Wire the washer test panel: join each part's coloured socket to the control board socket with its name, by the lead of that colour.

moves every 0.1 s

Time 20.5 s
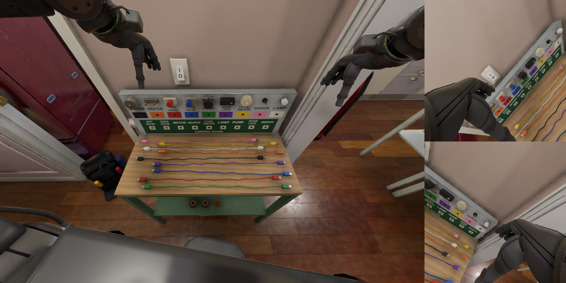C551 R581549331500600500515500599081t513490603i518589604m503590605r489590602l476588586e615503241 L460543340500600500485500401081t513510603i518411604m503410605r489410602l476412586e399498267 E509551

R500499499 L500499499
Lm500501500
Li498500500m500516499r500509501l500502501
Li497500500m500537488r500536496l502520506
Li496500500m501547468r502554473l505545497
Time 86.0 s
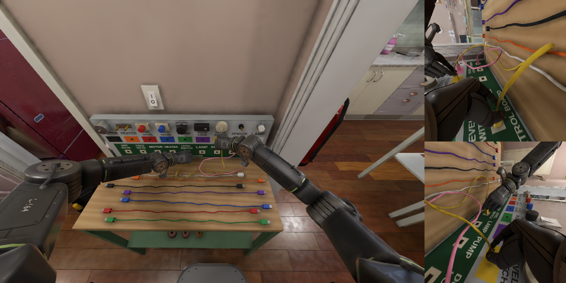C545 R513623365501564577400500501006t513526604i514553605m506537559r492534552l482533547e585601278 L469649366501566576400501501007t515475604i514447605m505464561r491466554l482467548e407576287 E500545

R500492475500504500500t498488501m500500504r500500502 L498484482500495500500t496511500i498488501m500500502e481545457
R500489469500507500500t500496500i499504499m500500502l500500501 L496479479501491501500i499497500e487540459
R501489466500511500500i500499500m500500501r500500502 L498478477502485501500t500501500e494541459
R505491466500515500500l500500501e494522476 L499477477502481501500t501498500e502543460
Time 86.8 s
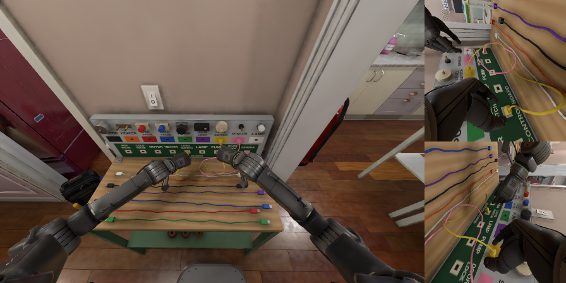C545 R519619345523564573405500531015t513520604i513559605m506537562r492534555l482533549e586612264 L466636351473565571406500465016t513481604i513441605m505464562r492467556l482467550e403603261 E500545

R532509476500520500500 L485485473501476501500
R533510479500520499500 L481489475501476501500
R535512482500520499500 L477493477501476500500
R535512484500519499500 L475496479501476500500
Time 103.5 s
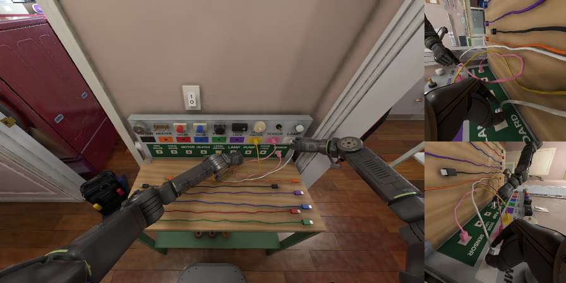C545 R602623363501564577400500501006t513525604i513553605m505536562r492534556l482532550e618583257 L531647363501564577400499502006t513474604i513447605m505464562r492466556l482467550e452605284 E500545

R499499501i500496500 L499499501500500500500t500496500i501504500
R499499501t500503500i501495500 L499499501t500496500i501504500
R499499501t500505500i500495500 L499499501t500496500i501505500
R499499502t500505500i500495500 L499499502t500496500i500504500
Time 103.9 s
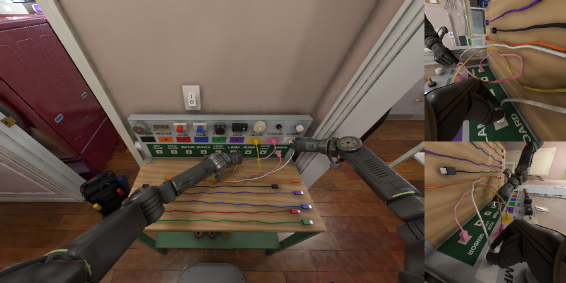C545 R602623363501564577400500501000t513529605i513548606m505536562r492534556l482532550e618583258 L531647364501564577400500502000t513469605i514452605m505464562r492466556l482467550e452604285 E500545

R499499503t500504500i500501500 L499500503t500496500i500505500
R499499506t500505500 L499500506t500499500i500502500
R499500508t500506498i501492498 L499500509t500486495i502514495m500500499r500500498l500500499
R499501511t501517493i504479491m500500498r500500498l500501499e494499513 L499501512t502474488i505525487m500500497l500500498
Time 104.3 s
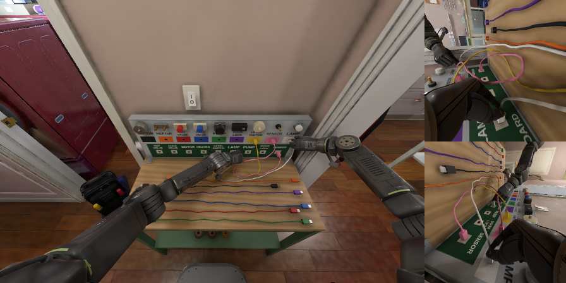C545 R602623366501564577400500501000t514533605i513548606m505536562r492534556l482532550e617584262 L532647366501564577400500502000t514469605i513454606m505464562r492466555l482467550e453603287 E500545

R499502514t502527485i506469483m500500497l500500498 L499502515t503467482i507531481r500500497
R500502516t503531483i507467481r500500497 L498502518m500500497l501500498
R500503516m500500497l501500498 L498503518m500500497r500500498l501500498
Rr500500498l501501498 Li506532480r500500498
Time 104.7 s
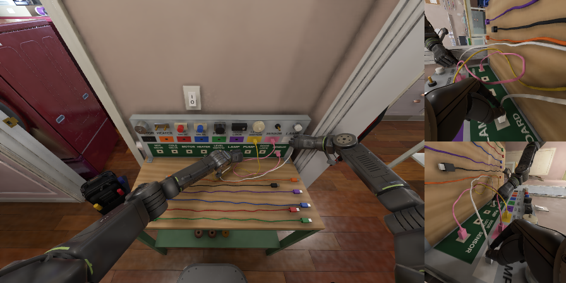C545 R602622369500564577400500500000t515532605i514546606m505536559r492534553l482533547e615584267 L532646369501564577400500502000t516468605i514454606m505464558r492466552l483467547e455602291 E500545

Ri506467480m500500497r500500498 L497504517
Lm500500497r500500498l500500498
Rt502532482i506467480m501500497r500500498l500500498
hold
R500504511t502532483 L498505512i505531481m500500498r500500498l500500499
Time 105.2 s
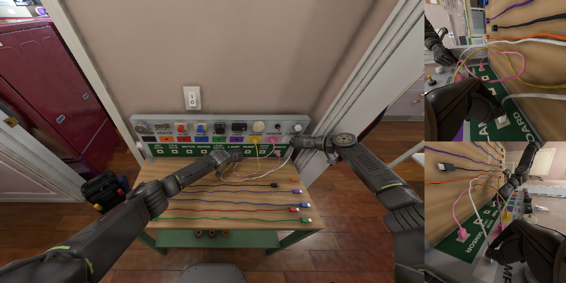C544 R602622369500564577400500500000t516532605i515546606m506537555r492534550l482533545e615584268 L532646370501564577400500502000t516468605i515454606m505464555r492467550l482467545e455601292 E500545

R500504506t500523489i503477488m500500501l500500501 L497505506t499477489i503522488m500500501r499500500l501500500
R500504499t498504497i500497497m499500505r500500502l500500503 L497504499t497496497i500503497m500500505r500500502l500500501
R500503494t497490499i498511499m499501506r500500505 L497499492t496510499i498489499r500499504l500500505
R500501489500502500500t497487500i498514499m500500505l500499505 L498490484500499500500t497513500i498487500m500500505r500499504
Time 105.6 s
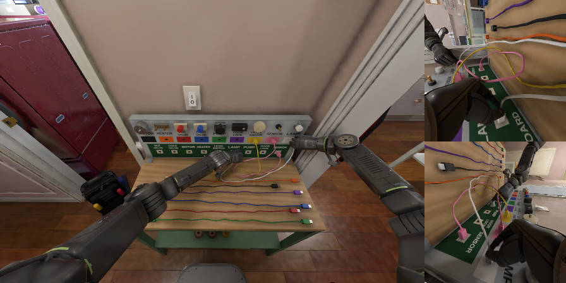C545 R602623366501564577400500501000t514531604i514548605m505536559r492534552l482533547e617583262 L532647367501564577400500502000t514469604i514451605m506464558r492467552l482467547e453602287 E500545

R499496483500506500500t498486501i498515500m500500502 L500478472500494500500t497515501i498487500m500500502
R498490475500511500500t499492501i499509500m500500502r500500502l500500501 L499468462500489500500t499507500i499494500m500500502r500500502l500500501
R497488469500517500500t500498500i500501500l500500501 L492464456501482500500t500501500i500499500m500500502
R496489469500521500500 L483466458501478500500
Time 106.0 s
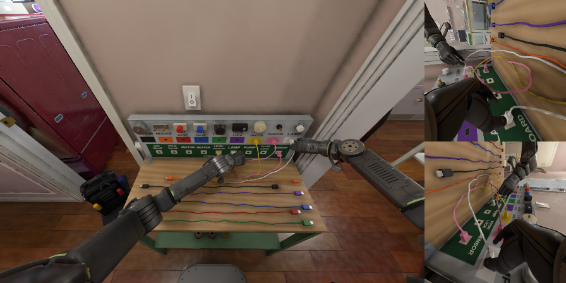C545 R602621359509564576401500512018t512518605i513561605m505537562r492534555l482533550e622579251 L531639355494565576400499493017t512481604i512440605m506464561r492466555l482467550e450610278 E500545

R496493473500522500500t500502500 L473474465501476500500r500500501
R496495476500522500500t500501500 L467482471500477500500
R496497477500520500500 L463489476500478500500
R495497477501518501500 L462493479500480500500
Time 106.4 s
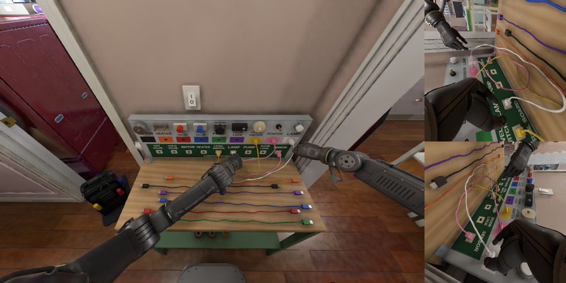C545 R602620351529564571407501537016t512520604i513559605m505537562r492534556l482532551e628567243 L521632345475565572405500468015t512480604i513441605m506464562r492466555l482467550e449618268 E500545

R496499477501517501500 L462496481500481500500
R497502477501519501500 L460498483500480500500
R499505477500522500500 L454500484500477501500
R500509477501525500500e497522482 L448502486500475501500
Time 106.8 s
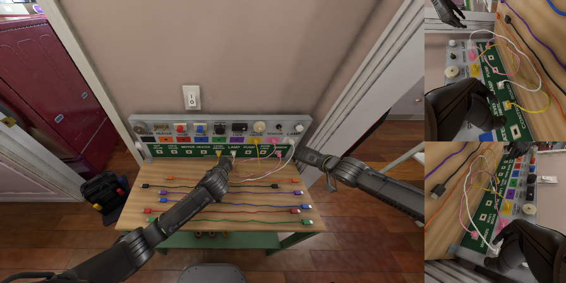C545 R602621343542565563416501555016t512520604i513559605m505537562r492534556l482532551e629566238 L508631339460565565415500447015t512480604i513441605m506464562r492466556l482467550e446621260 E500545

R502511477501526500500e493531483 L444503488500474501500
R503515479502527500500e489540484 L442504491500474501500
R504519482501527500500 L442506495500474501500
R504524489501526499500 L442507500500474501500e498505483
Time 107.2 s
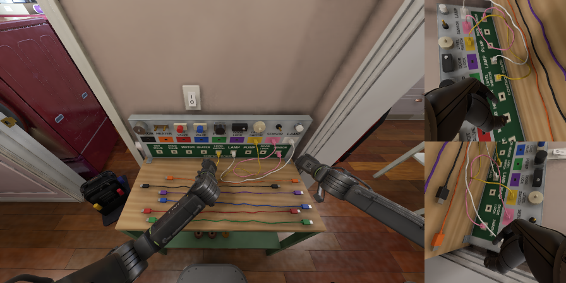C545 R603626336559564549436500577016t512520604i513559605m505537562r492534556l482532551e626577233 L489632336443565550434500425015t512480604i513441605m506464562r492466556l482467550e442624253 E500545

R504527497500526499500 L442508505501473500500e511507479
R503528504500526499500 L442510508500473501500e518506480
R502528508500526500500 L442512510500473501500e522505485
R501528509500526500500 L443515512500474501500e521502493
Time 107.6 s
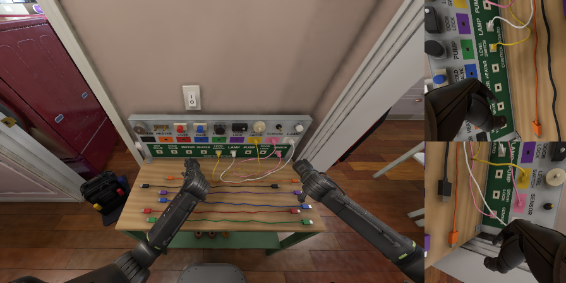C545 R606635335571564529462500593016t512520604i513559605m505537562r492534556l482532551e617595235 L469635338430565531459500409015t512480604i513441605m506464562r492466556l482467550e446626247 E500545

R500529509500526500500 L444517513500474501500
R499528508500524499500 L449521512500475500500
R498526506500522499500 L459525510500477500500
R497521503499517499500 L472527507500482500500
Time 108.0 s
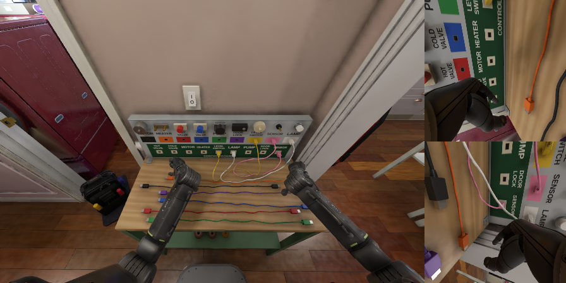C545 R607644337576564508490500599016t512520604i513559605m505537562r492534556l482532551e604608241 L452641341424565510487500401015t512480604i513441605m506464562r492466556l482467550e450625248 E500545

R497515501499511500500 L485524504500488501500
R498509500500506500500 L494518501
R499504500
hold
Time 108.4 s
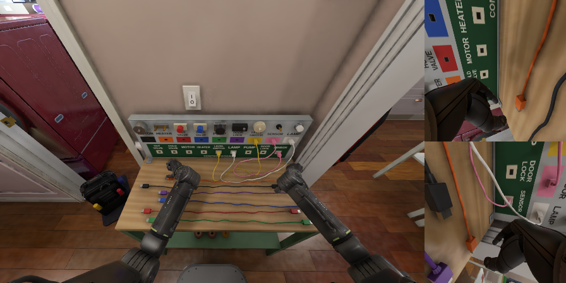C545 R606648337577564500500500600016t512520604i513559605m505537562r492534556l482532551e599612244 L449648342423564502497500400015t512480604i513441605m506464562r492466556l482467550e451625249 E500545

hold
hold
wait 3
R499506499 L499506499500500499500
R499513500500501500500 L499514499
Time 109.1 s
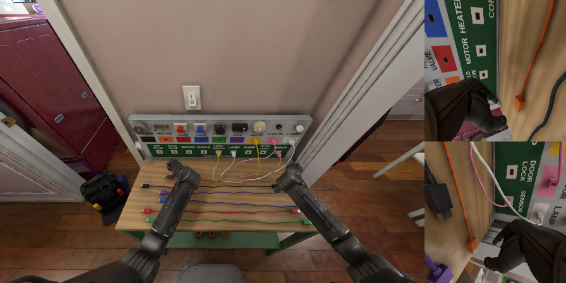C545 R606649337577564500500500600016t512520604i513559605m505537562r492534556l482532551e599612244 L449649342423564502497500400015t512480604i513441605m506464562r492466556l482467550e451625249 E500545

R499521500 L499523499
R499525500 L499527500501500499500
R499523500500501501500 L499524500
R499518499 L499518499
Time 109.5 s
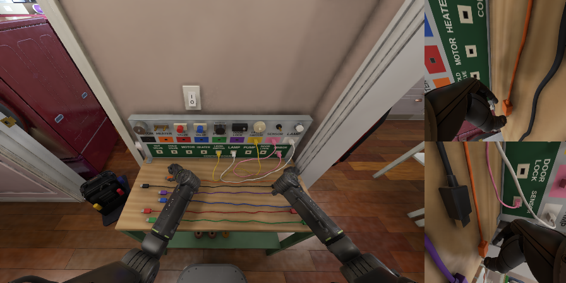C545 R606657338577564499502500600016t512520604i513559605m505537562r492534556l482532551e596614245 L449657342424565502497500400015t512480604i513441605m506464562r492466556l482467550e451625249 E500545

L499510499
R499504499500500500500
L500501499
hold
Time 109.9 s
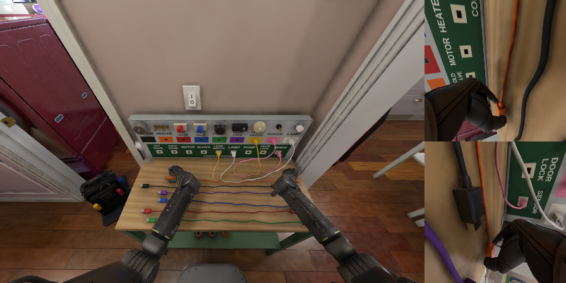C545 R606659338576564498502500600016t512520604i513559605m505537562r492534556l482532551e595614245 L449659342424565502497500400015t512480604i513441605m506464562r492466556l482467550e451625249 E500545

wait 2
Rt500503500i500498500 Lt500498500i500503500
Rt500508500i500493500 Lt500492500i500508500
Rt500506500 Lt500498500i500502500
Rt500505499i500496499m500500499r500500499l500500499 Lt501493499i501506499m500500499r500500499l500500499
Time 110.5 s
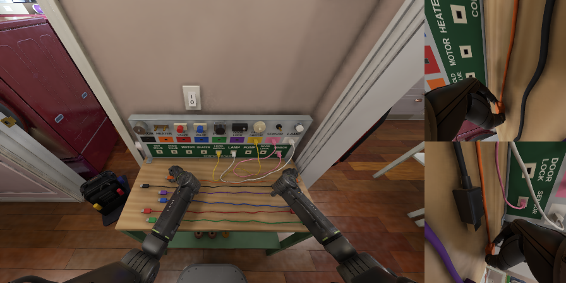C545 R606659338576564498502500600008t512525605i513554605m505537562r492534556l482532551e595614245 L449659342424565502497500400009t513476604i513445605m506464562r492466556l482467550e452625249 E500545

Rt500501500i500499500m500500501 Lt500498500i500504500m500500501r499500500l501500500
Rt500504499i500497499m500499500 Lt500497500
Rt501508498i501492498m500500498r500500498l501501498 Lt500499499i500502499m500500501l500500501
Rt501512496i502488496m500500497r500500497 Lt501493498i501506498m500500498r500500499l500500499
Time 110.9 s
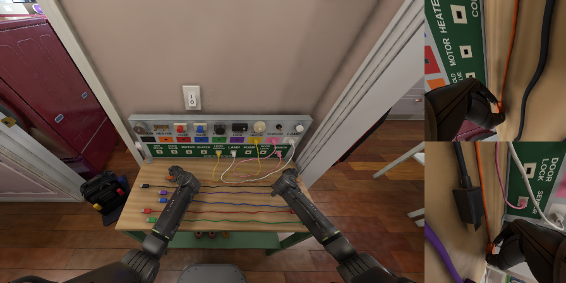C545 R606659338576564498502500600006t513527604i513553605m505537561r492534554l482533549e595614245 L449659342424565502497500400007t513475604i513447605m506464563r491466555l482467550e451625249 E500545

Rm500500497l501501498 Lt501489496i502510496r501500497l500500498
Rm500500497r500500498l500500498 Lt501489497m500500497
R499497499r500500498l500500498 L499499499t501488497i502511496m500500497l501500498
R498487499i501489497m500500497r500500498l500500498 L500495499r500500498l501500498
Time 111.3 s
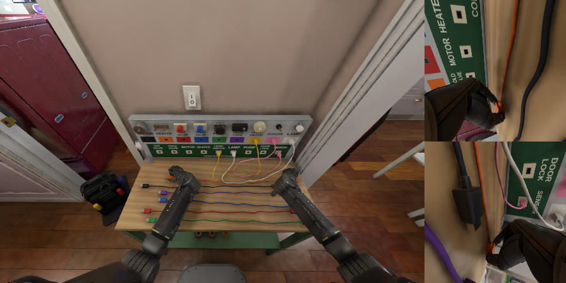C545 R606659338576564498502500600005t513527604i513553605m505537558r492534551l482533546e595614245 L449659342424565502497500400005t513474604i513448605m506464559r492466553l482467547e451625249 E500545

R495475499500499500500r500500498 L500490499500501500500m500500497r500500498
R485462498500495500500 L502483499500505500500r500500498l500500498
R473456496500490499500m500500498r500500498l500501498e513492496 L502478498500510501500
R458457494501484499500e512493495 L502474497501516501500m500500497r500500498l500500498
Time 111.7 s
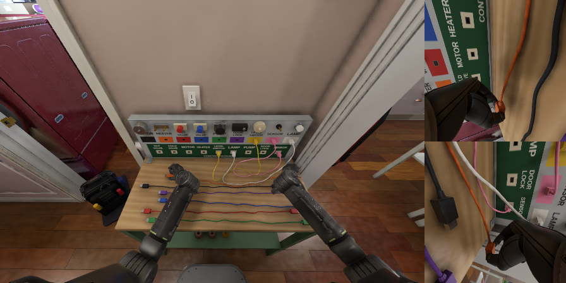C545 R601647337576564503495500600005t513527604i513553605m505537555r492534549l482534544e597613244 L449654342424564507491500400005t513474604i514448605m506464557r492466551l482467545e450625248 E500545

R445462493501480499500e508495496 L501472496501520501500
R437469493501477499500m500501498r500501499l500501499 L500472495501522500500
R432475493501476499500 L498471494501523500500m500499498r499499498l500499499
R431479494501476499500 L496472492501523500500
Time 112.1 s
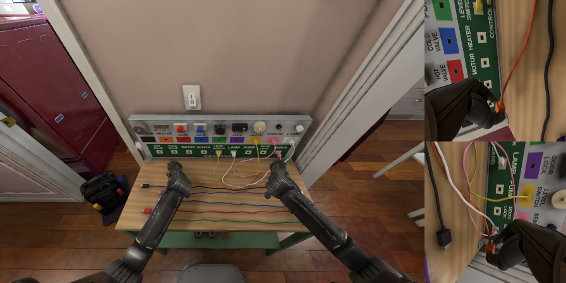C545 R581637336574563524470499595005t513527604i513553605m505538553r492534548l482535543e599612243 L450645341428564527466501406005t513474604i514448605m506463554r492466548l482466544e442626243 E500545

R429483495501476499500 L496471491501523501500
R429485497500476500500t501511497r499501499 L494472490501523501500
R429488499500476500500 L494472490501523501500
R429491501501476500500 L492472491500524500500
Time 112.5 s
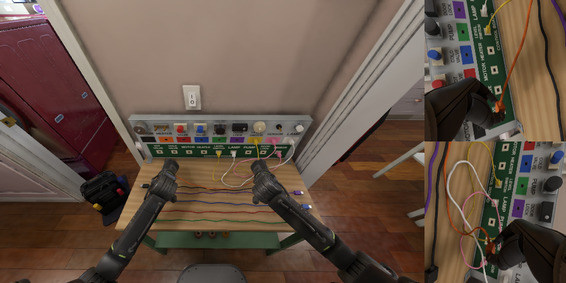C545 R557633336565563543446499584006t513527604i513553605m505538553r491535547l482535543e595614246 L449636339437563546442501418006t513474604i514448605m506463553r491465548l482466544e428624239 E500545

R428493503501476499500e481506521 L492472492500523500500
R428495504501475500500 L491473497500523500500
R428496505501475500500 L490474502501523501500
R429498506501475500500 L490477509501524501500
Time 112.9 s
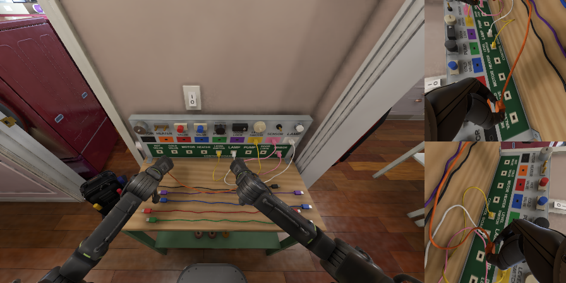C545 R533631338552561560425499566005t513527604i513553605m505538553r491535547l482535543e588616253 L447627339451562561423501437006t513473604i514448605m506463553r491465548l482466544e411617239 E500545

R430499507501476500500 L490481515501524500500
R430501509500475500500 L491486521500523500500
R430503511500475500500 L491490524501523500500
R431505514501475500500 L492494527501523500500
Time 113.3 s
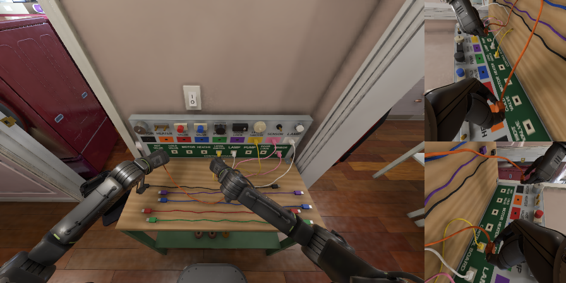C545 R510632342534561572410500543005t513527604i513553605m505538553r491535547l482535543e580616261 L445622346469561572408501460006t513473604i514448605m506463553r491465548l482466544e397604245 E500545

R435509518501475500500 L493496527501523500500
R447519527501475500500 L493498528500523500500
R461528537500475500500 L493500528500523500500
R479533543500477500500 L493501527501521500500
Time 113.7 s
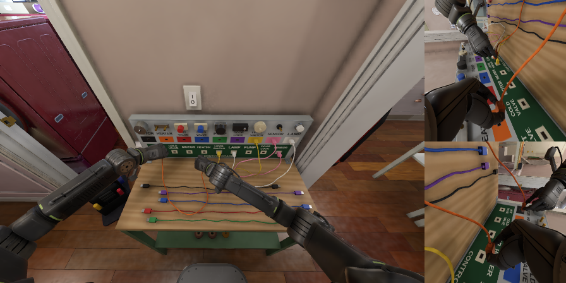C545 R492638351514560579401501516005t513527604i513553605m505538553r491535547l482535543e572613272 L444622355489561578401500486006t513474604i514448605m506463553r491465548l482466544e389591254 E500545

R493532543500480500500 L495501524501518500500
R502524536501486501500 L498500518501512500500
R504516528 L501499512501508499500
R504508516
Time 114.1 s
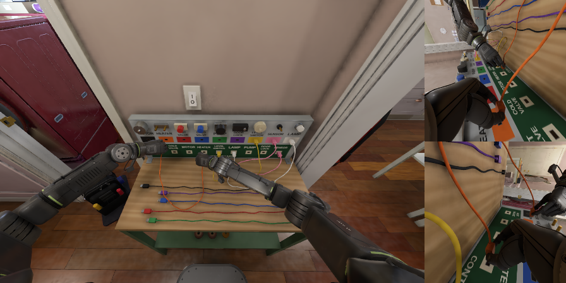C545 R491646363501559580400500501005t513527604i513553605m505538553r491535547l482535543e570605282 L443623361500560580400501500006t513474604i514448605m506463553r491465548l482466544e389587260 E500545

R502503507500499500500 L501499502
hold
hold
hold
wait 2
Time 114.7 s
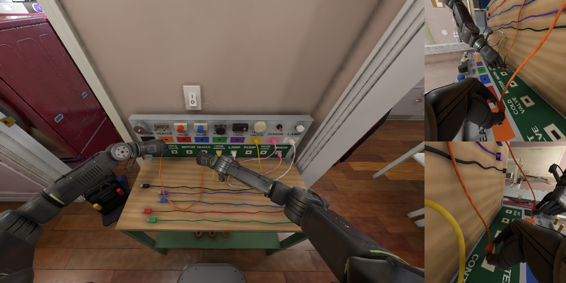C545 R491647364501560580400501501005t513527604i513553605m505538553r491535547l482535543e570603283 L443623362501560580400501501006t513474604i514448605m506463553r491465548l482466544e390588261 E500545

hold
hold
R502499499 L502499499
hold
hold
L502499499
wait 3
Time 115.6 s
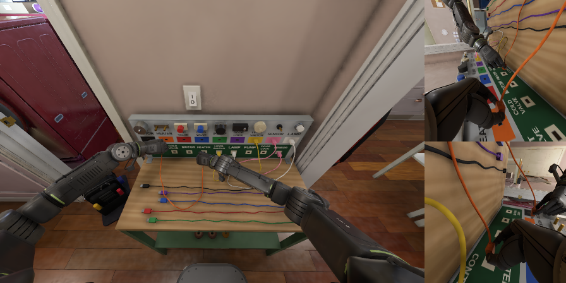C545 R491647364501560580400501501005t513527604i513553605m505538553r491535547l482535543e570603283 L443623362501560580400501501006t513474604i514448605m506463553r491465548l482466544e390588261 E500545

R501500502501498502500 L502499508499499499500
R501501505501497503500 L502498516498498499500
R501501507 L502498518498497498500
R501500507 L502499514498498499500
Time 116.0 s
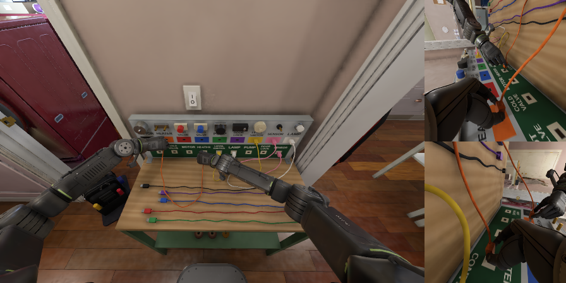C545 R491647366498559581400498498005t513527604i513553605m505538553r491535547l482535543e570602285 L444623366501562579400503499006t513474604i514448605m506463553r491465548l482466544e393589264 E500545

R501499506 L501499508
R501498505 L501499505
R501498505 L501498504
R501499504 L501499504
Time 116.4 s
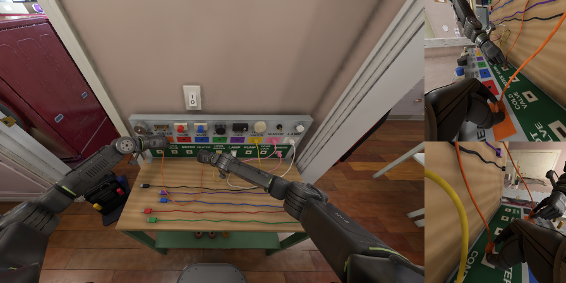C545 R491647368497559581400498498005t513527604i513553605m505538553r491535547l482535543e569600287 L444623369501562578400503498006t513474604i514448605m506463553r491465548l482466544e394589267 E500545

R501500504 L501500504
hold
hold
hold
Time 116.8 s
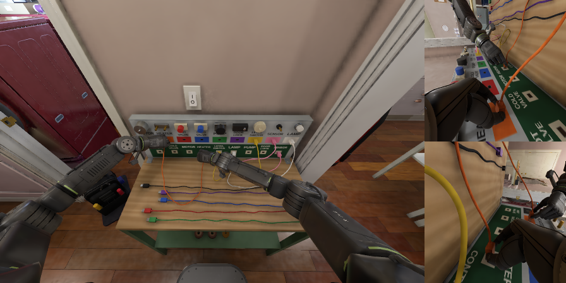C545 R491647369497559581400498498005t513527604i513553605m505538553r491535547l482535543e568600288 L444623370501562578400503498006t514474604i514448605m506463553r491465548l482466544e395589268 E500545

hold
L501499502
R502500503t501518494i503483494r500501500 L501499503t501482493i502516494r500499499l500499499
R502499504t502522491i504479491 L501498505t502478491i503520492
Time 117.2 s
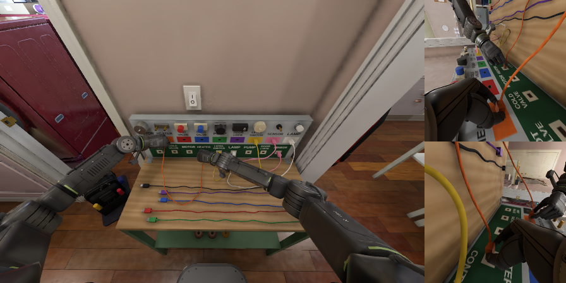C545 R491647369497559581400498498005t513528604i513553605m505538553r491536547l482535543e568599288 L444623370500562578400503498005t514473604i513448605m506463553r491465547l482465543e395589268 E500545

R502499506i504478491 L501498507t501478491
R502499507t501522491 L501499509i503521491r500499500
R502500508 L501499509
hold
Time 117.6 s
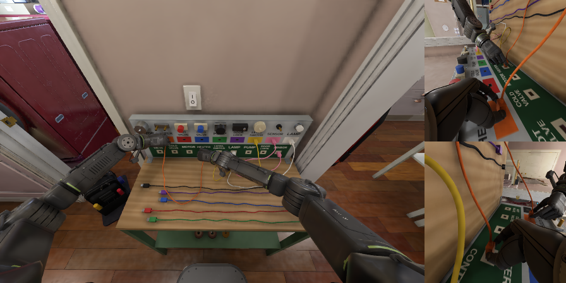C545 R491647371497559581400498498004t514528604i513553605m505538553r491536547l482535543e568598290 L444622372501562578400503498004t517472604i518448605m506463553r492464547l482465543e396590270 E500545

hold
hold
hold
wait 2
R501501502t500513495i502486495 L501502502t498487496i497514495
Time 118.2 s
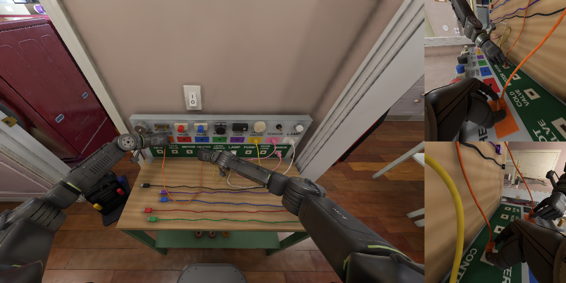C545 R491647371497559581400498498004t514528604i513553605m505538553r491536547l482535543e568598291 L444622372501562578400503498004t517472604i519448605m506463553r492464547l482465543e397590270 E500545

R501501500t500502499i500498499 L501502500t500498499i499502499
R502501499t500499500i500501500 L501501499t500501500i501499500
R502501498t500499500i500502500 L501501498t501501500i502499500
R501500493498501500500t500498500i500502500 L501500492500501501500t500501500
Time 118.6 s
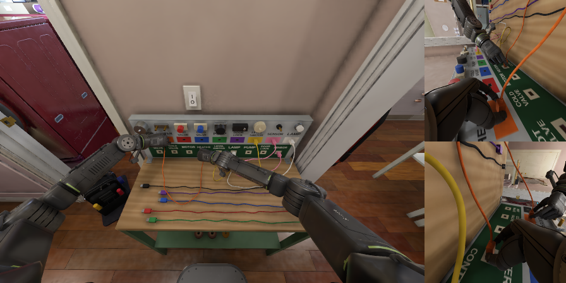C545 R491647370497559581400498498007t514527604i513555605m505538553r491536547l482535543e568598288 L444623371500563578400503498008t517475604i519446605m506463553r492464547l482465543e396589268 E500545

R500499486497501499500 L501499484499502502500i501500500
R500498480495502499500 L501498479498502503500
R500498479495502499500t500498500m500500501r500499501l500499501 L501499478498502503500
R500499485496502499500i500499500m500499503r500498502 L501500484
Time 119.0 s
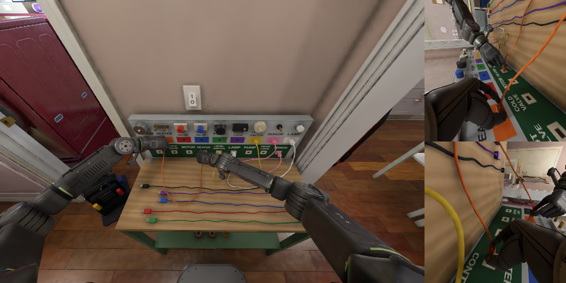C545 R491647365499563578400499500009t514525604i513556605m505538553r491536547l482535543e570601286 L444623365500564577400500500008t517475604i520446605m506463553r492464547l482465543e393588265 E500545

Rt499498500m500500505r500499504l501498502 Lt499502500i498500500m500501503r500501502l500501501
Ri500500501m500500505l501498503 Lt497502500i496499500m500501506r500501503l500502505
Rt499498501m500500502r500500502l501498503 Li495498500m500501506r500503504l500501504
Ri500501500m500500502r500500503l500500504 Lt497502501m500500505r500501505
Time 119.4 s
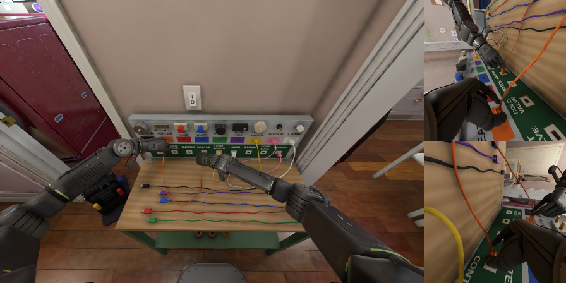C545 R491647363501564577400500501011t513523604i513556606m505537558r491535551l482533546e571601285 L444623363500564577400500501010t515477604i516445605m506464558r492465550l482467546e392588264 E500545

Rm500500502 Li497499500m499500504l501501502
Rt500505500i500494500m500500504r500499504l500500503 L501498499t498496501i498504500r500500504l501501503
R500498500t500506500i500495500 L501498500
Ri500495500 L501498501t500494500i500505500l500500502
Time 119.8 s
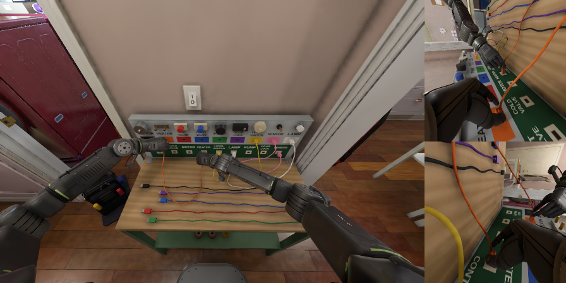C545 R491647363501564577400500501007t513525605i513553606m505537562r492534555l482533550e571601285 L444623364500564577400500501007t512475605i513447606m505464562r492466555l482467549e392588264 E500545

Rt500505500i501494500 L501499501t500494500i500505500
R501499500t500505500 L501499501t500494500i500505500
R501499501t500505500i501494500 L501499501t500494500i501506500
R501499501t500505500i501494499 L501499501t500494500i501506500
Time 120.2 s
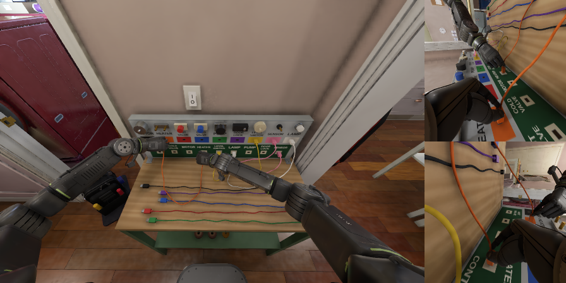C545 R491647364501564577400500501000t513531605i514548606m505537562r492533556l482532550e570601286 L444623364500564577400500501000t513469605i513452606m505464562r492466555l482467550e392588264 E500545

R501499502t500505500i500496500 L501499502t500496499i500504499
R501500504t500508497i501491497r500500499 L501499504t502483493i503517493m500500499r500500499l500500499
R501500507t502520491i504479490m500500498r500500498l500500498 L501500507t503472487i506528486m501500497r500500497l501500498
R501501510t503531484i506468482m500500497r500500497l501500498 L501501510t502470486i505527486
